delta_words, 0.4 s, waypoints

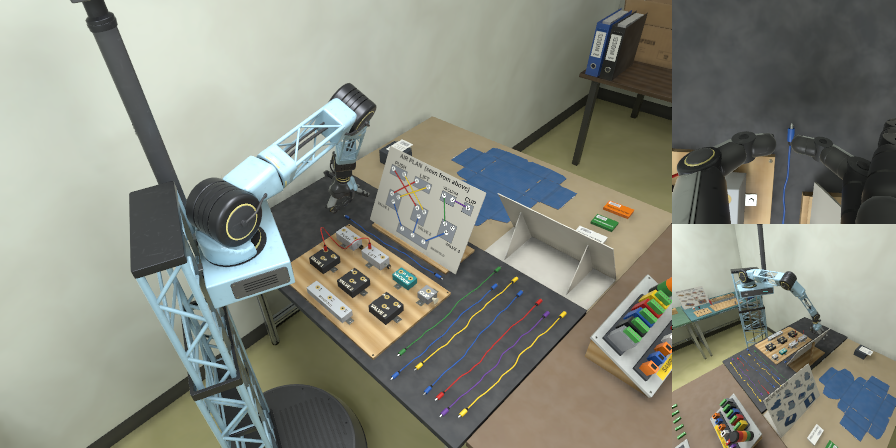R -125 1322 1624, -13 97 19, 74 -3 67, 17, tips 0 -22 157, 30 125 157, 0 19 160, -30 124 157. Camera 1393, -7 66 75, 99 11 0

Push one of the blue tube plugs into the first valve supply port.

R right 24 down 44 near 2 tipaway 2 cw 1 close 1t500499501i500500500m500500500r500500500
